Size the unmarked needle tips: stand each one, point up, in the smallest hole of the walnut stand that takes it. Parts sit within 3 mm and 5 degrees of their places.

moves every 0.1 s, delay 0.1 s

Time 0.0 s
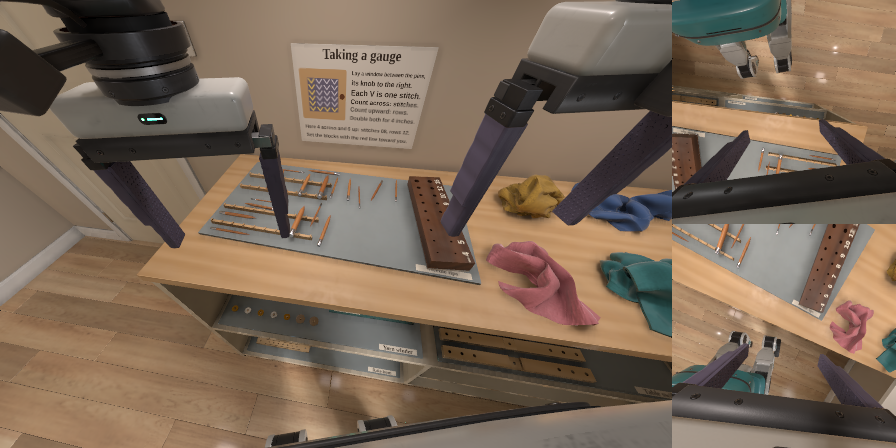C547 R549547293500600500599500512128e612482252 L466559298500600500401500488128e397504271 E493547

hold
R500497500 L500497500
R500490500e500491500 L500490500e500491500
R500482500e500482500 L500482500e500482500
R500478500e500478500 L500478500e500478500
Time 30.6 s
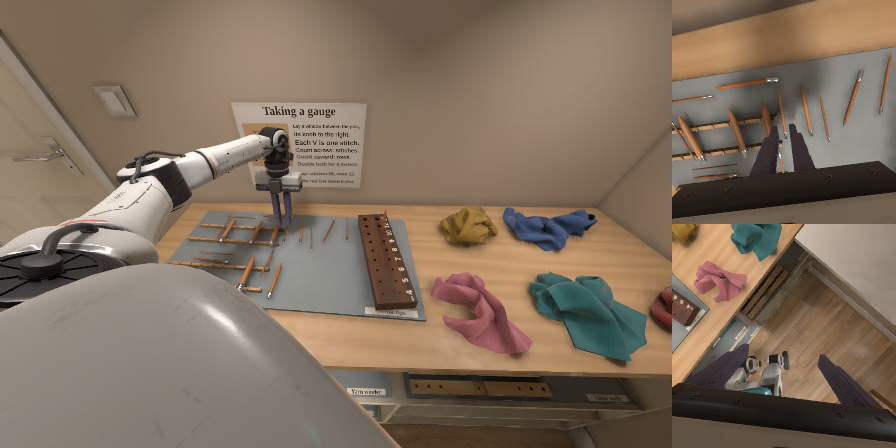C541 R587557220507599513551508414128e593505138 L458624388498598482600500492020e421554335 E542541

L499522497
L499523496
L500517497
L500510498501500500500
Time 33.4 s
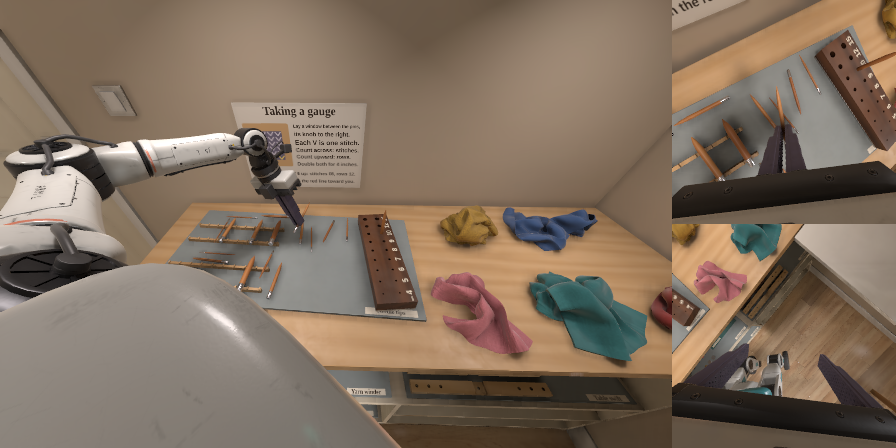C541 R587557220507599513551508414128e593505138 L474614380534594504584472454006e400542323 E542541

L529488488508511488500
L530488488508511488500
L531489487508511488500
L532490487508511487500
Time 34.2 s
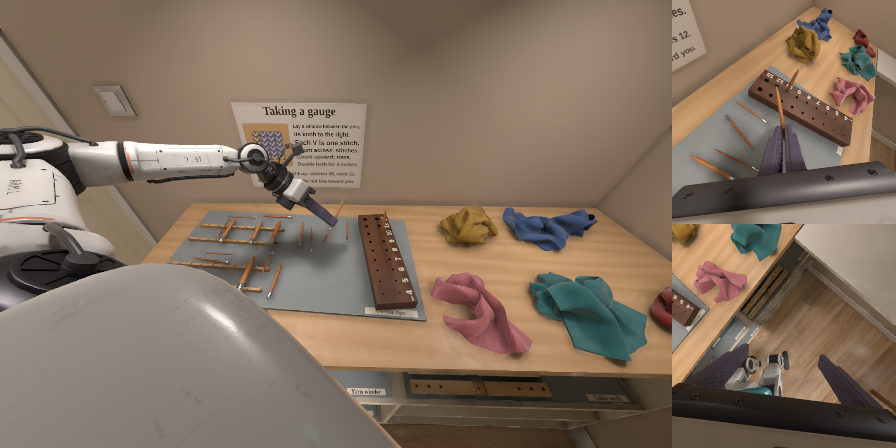C541 R587557220507599513551508414128e593505138 L499605370565575509553463423006e397538320 E542541

L532496487508511488500
L531497487508511488500
L530497487509511488500
L528499488509511488500
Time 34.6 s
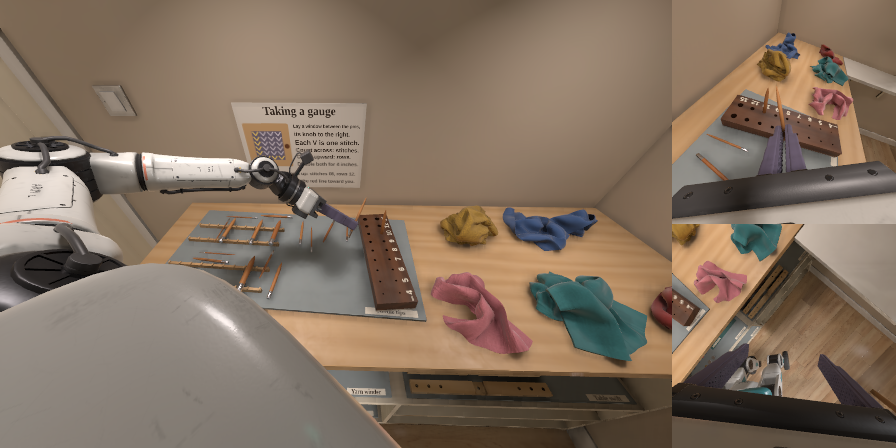C541 R587557220507599513551508414128e593505138 L515603363580559504529466410006e399542322 E542541

L527501489508511488500
L525502490508511488500
L523503490509511488500
L521505491509511488500
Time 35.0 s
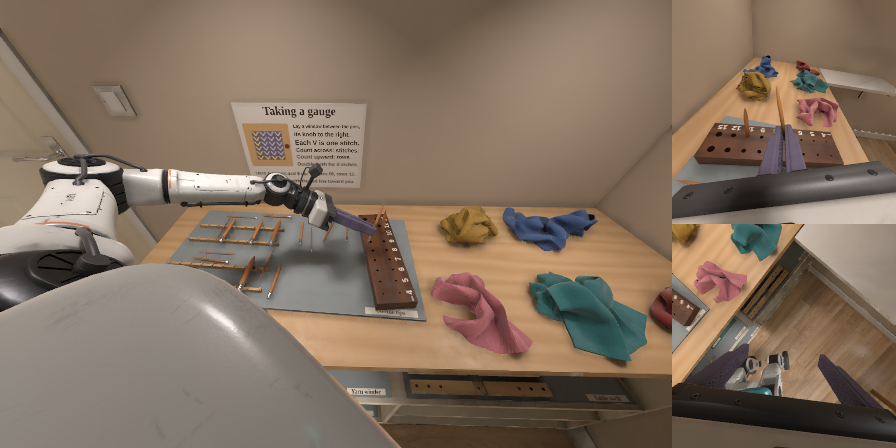C541 R587557220507599513551508414128e593505138 L527603358590544496508475404006e404550325 E542541

L519506492509511488500e517527505
L517507493509511488500
L514508494509511489500
L510511495508510489500
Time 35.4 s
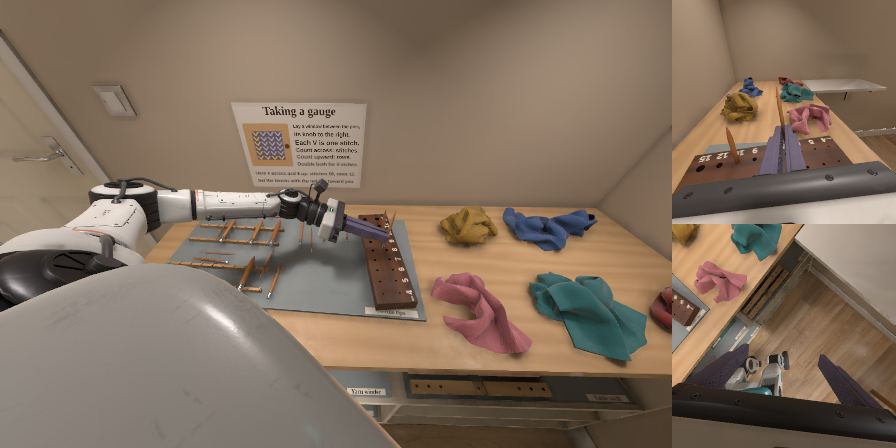C541 R587557220507599513551508414128e593505138 L535605355595528485488488401006e411562327 E542541

L507512496507508491500
L505510498504504495500
L502508499
L500507500
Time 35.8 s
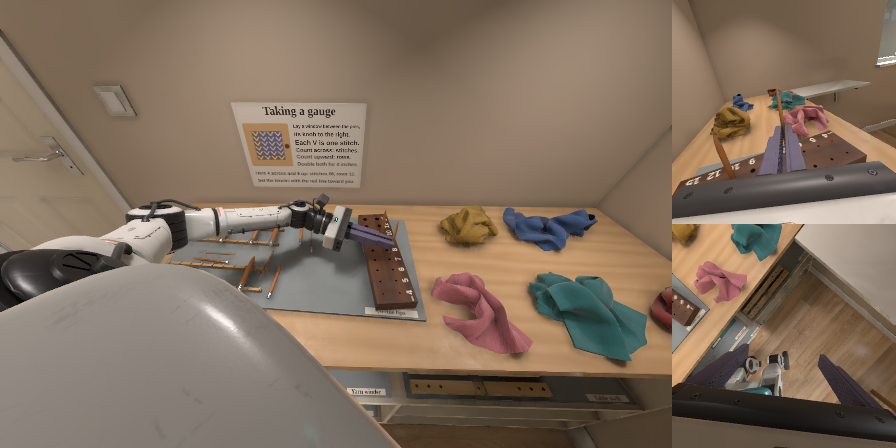C541 R587557220507599513551508414128e593505138 L539610353595517476476500403006e418572327 E542541

L500505500500501500500
hold
hold
L500500500
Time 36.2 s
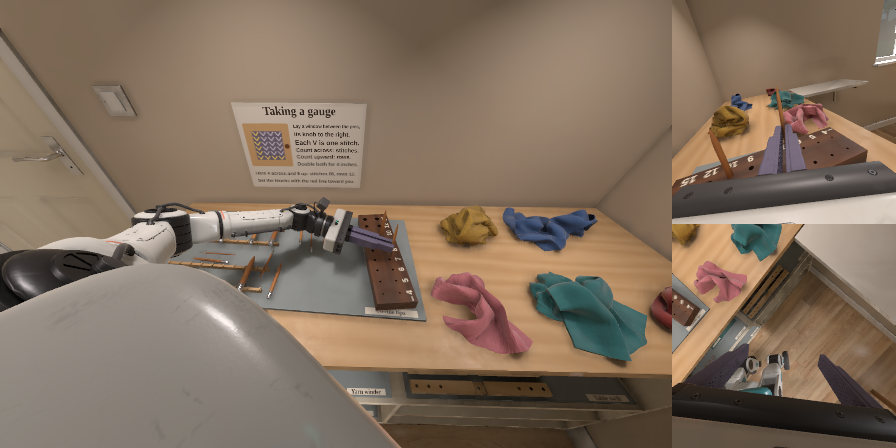C541 R587557220507599513551508414128e593505138 L539612353595517475475500403006e419574327 E542541

hold
L500501500
L500505500
L501509501
L501509501
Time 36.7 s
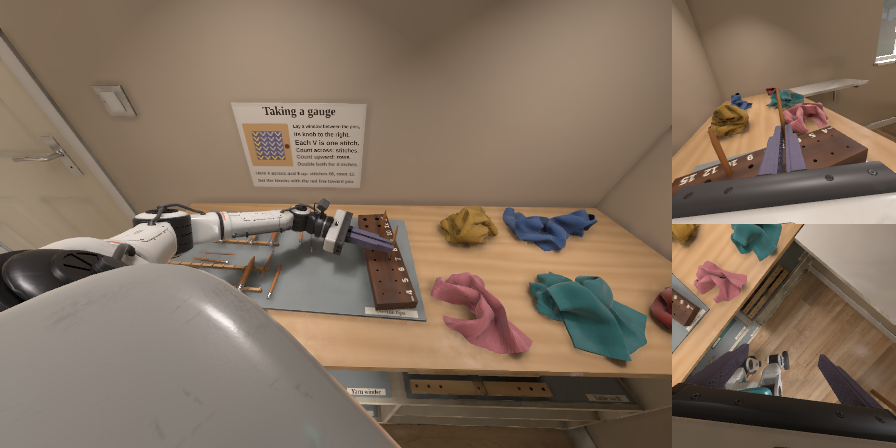C541 R587557220507599513551508414128e593505138 L539614353595517475475500403006e419574327 E542541

L500507500
L500507500
L500507500
L500505500
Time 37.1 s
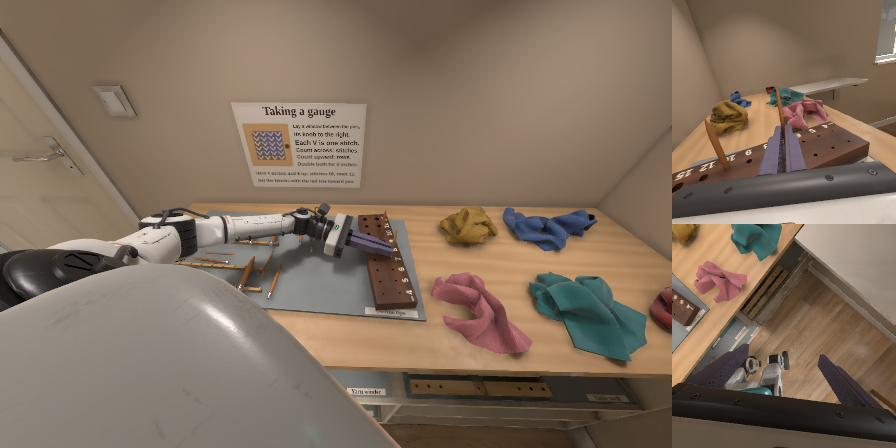C541 R587557220507599513551508414128e593505138 L539617353595517475474500403006e421576326 E542541

hold
hold
L500507500
L500513500
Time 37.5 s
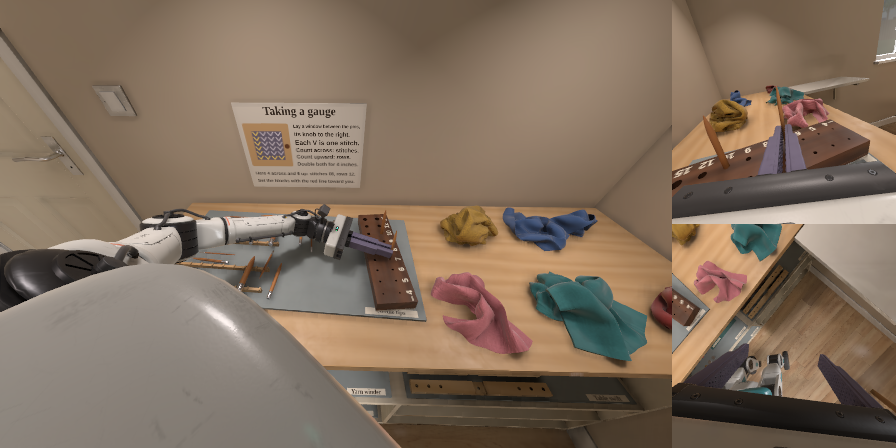C541 R587557220507599513551508414128e593505138 L539618353595517475475500403006e421577326 E542541

L500512500
L500507500499500500511
L500504500
hold
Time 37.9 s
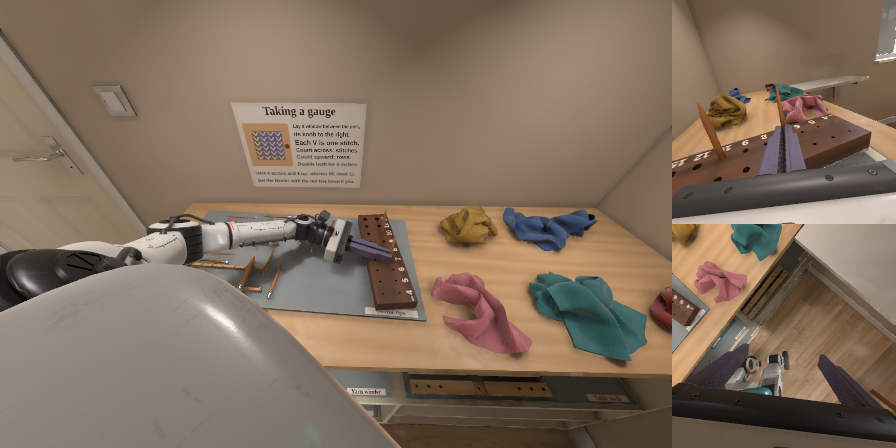C541 R587557220507599513551508414128e593505138 L539622353595517475475499403006e423579325 E542541

hold
hold
hold
hold
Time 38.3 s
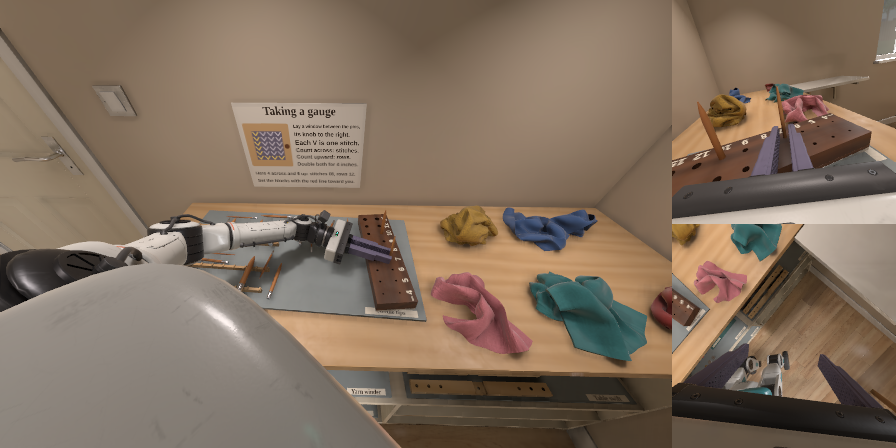C541 R587557220507599513551508414128e593505138 L539622353595517475475500403017e423580325 E542541

hold
L499500500
L494499502
L488498504
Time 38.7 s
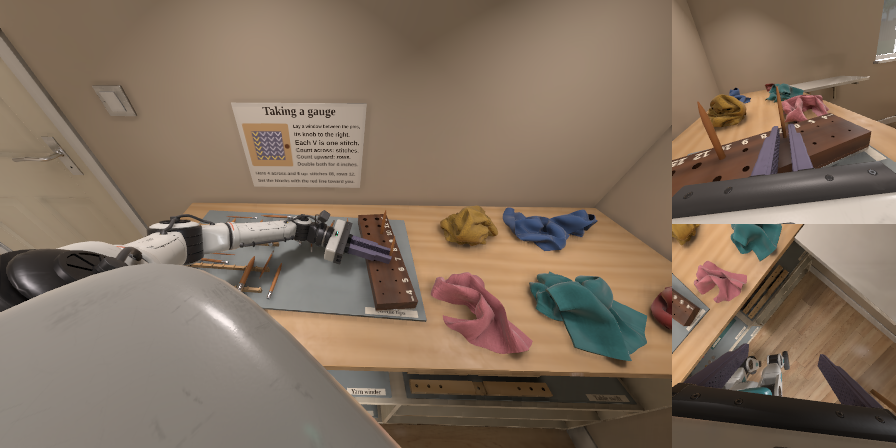C541 R587557220507599513551508414128e593505138 L539622353595517475475500403017e423580325 E542541

L482496505
L479495505
L484496504499499502500
L490497502498497505500
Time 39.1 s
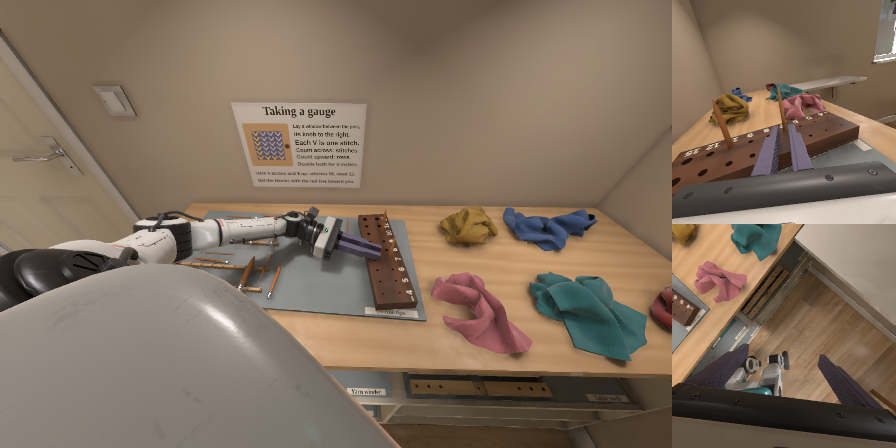C541 R587557220507599513551508414128e593505138 L531621355595518475475499403017e419577325 E542541

L490496502496495510500
L486494504494494513500
L481493506493493514500
L477494507492493514500
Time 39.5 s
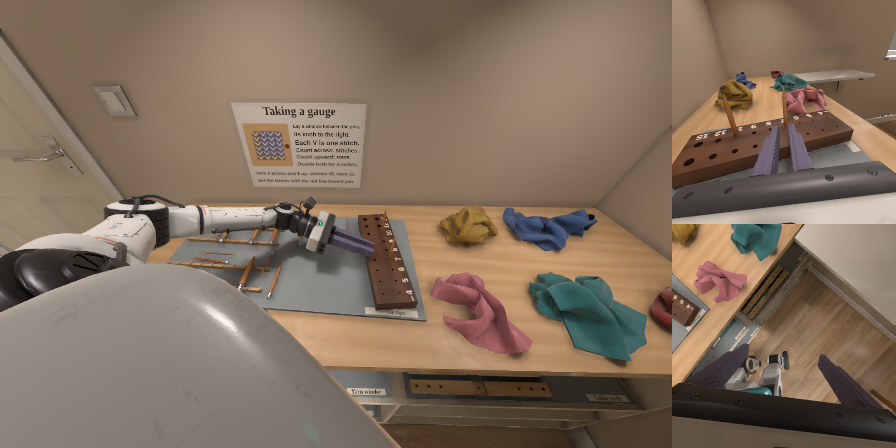C541 R587557220507599513551508414128e593505138 L526619357594529480482491402017e412568325 E542541

L474494508492493514500
L470495508492493514500
L467495509492492514500
L465495510491492513500
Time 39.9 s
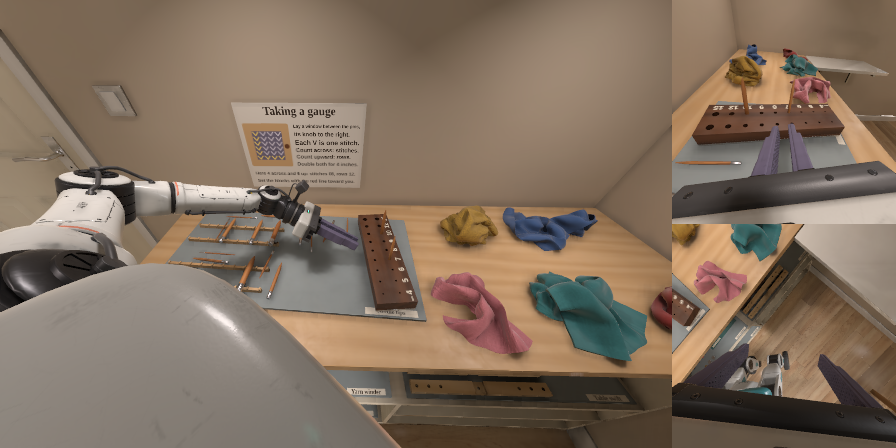C541 R587557220507599513551508414128e593505138 L513616360586549487499475403017e404554325 E542541

L462496511491492512500
L460497512491491512500
L458497512491491513500
L457497512492491513500
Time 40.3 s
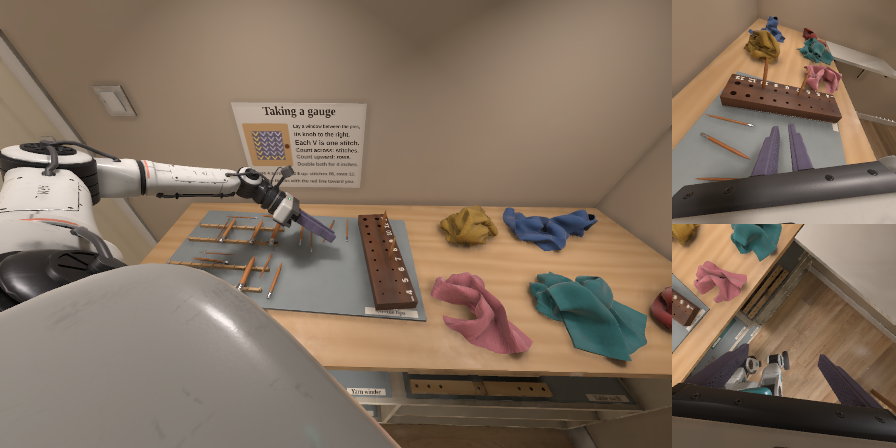C541 R587557220507599513551508414128e593505138 L498615365579561490515465408017e399542321 E542541

L456497513492490512500
L454498513491490511500
L454499513491490511500
L454499513492489512500
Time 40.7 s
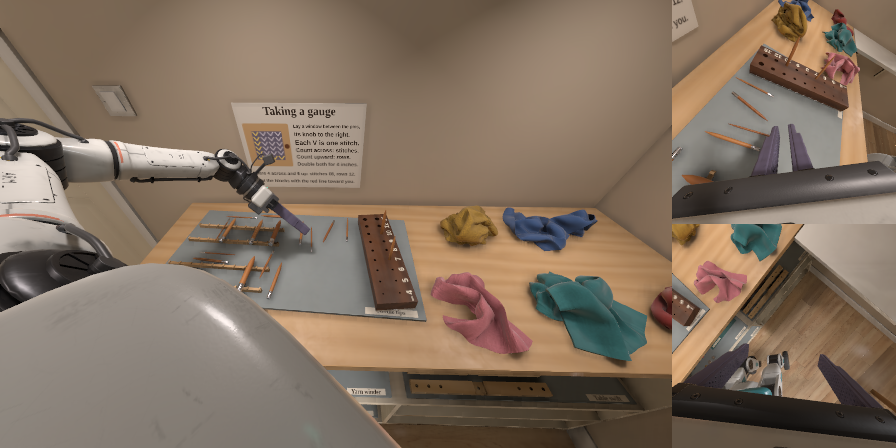C541 R587557220507599513551508414128e593505138 L476613371566574492538457418017e395534318 E542541

L453500512492489512500
L453500512493489512500
L455500513493489512500e499499499
L456501513493489512500
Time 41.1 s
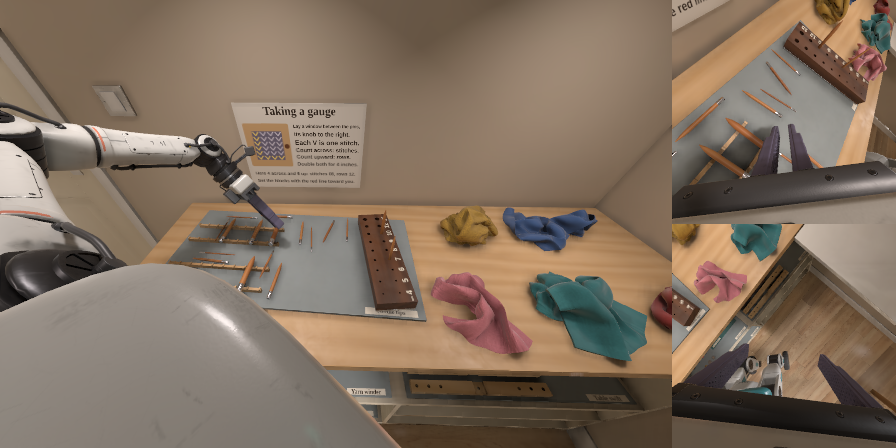C541 R587557220507599513551508414128e593505138 L455613377553584494559457432017e394529316 E542541

L457502512493489511500
L457502511493488512500
L460503510494488512500
L462504510494488512500
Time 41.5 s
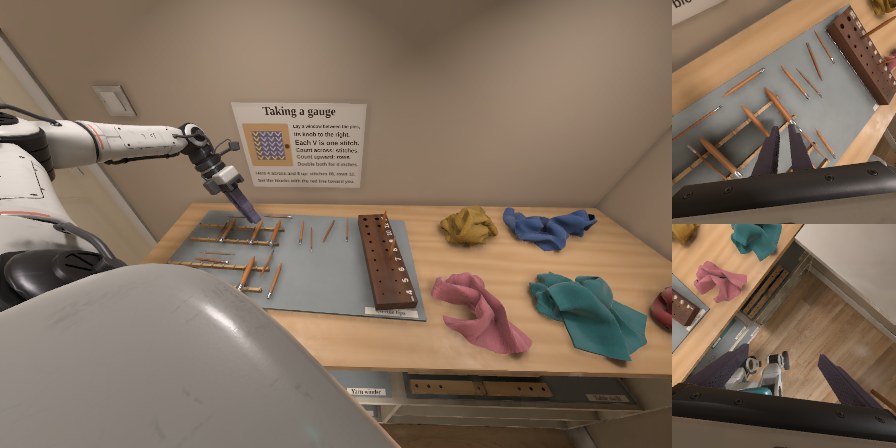C541 R587557220507599513551508414128e593505138 L436614382539592492577463448017e395530317 E542541

L464504510495488512500
L467504509495489512500
L470505508495489513500
L473506507495488513500
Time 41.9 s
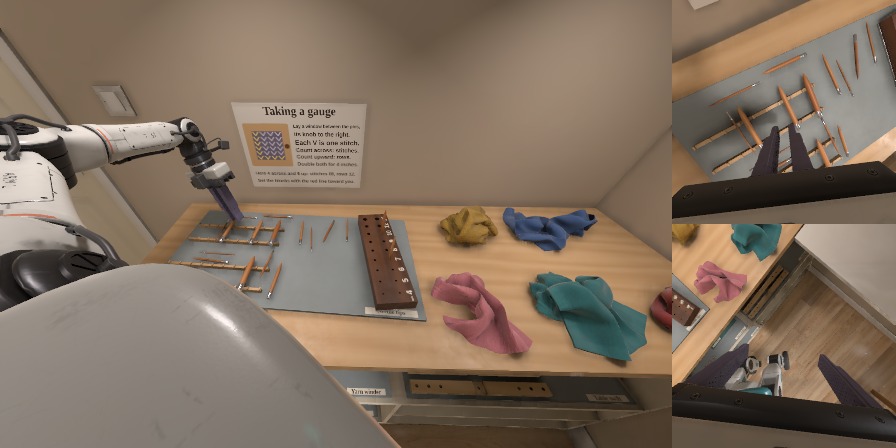C541 R587557220507599513551508414128e593505138 L421615386524597490590474466017e396534319 E542541

L477507506495488513500
L480508504496489513500
L485508503496490514500
L489507502496490513500
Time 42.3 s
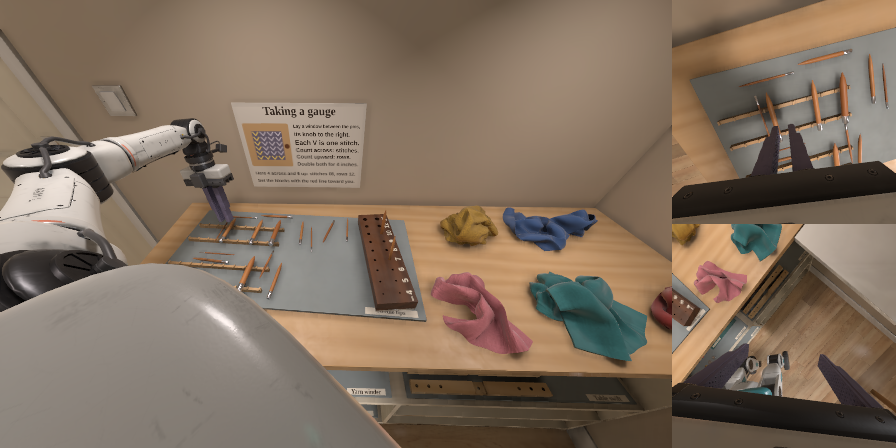C541 R587557220507599513551508414128e593505138 L411618388507599486598491484017e400543323 E542541

L495507502498494508500
L497506500
L499504499500500501500
L500504499
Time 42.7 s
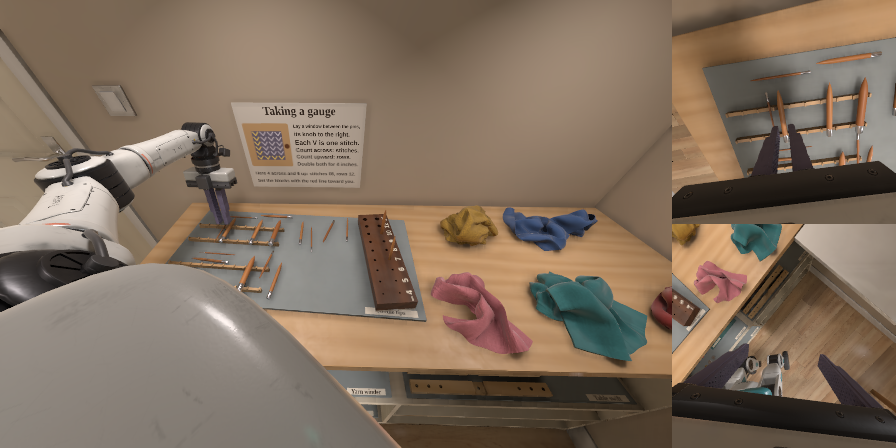C541 R587557220507599513551508414128e593505138 L408621388499599483600500492017e404548325 E542541

hold
hold
hold
L499511499
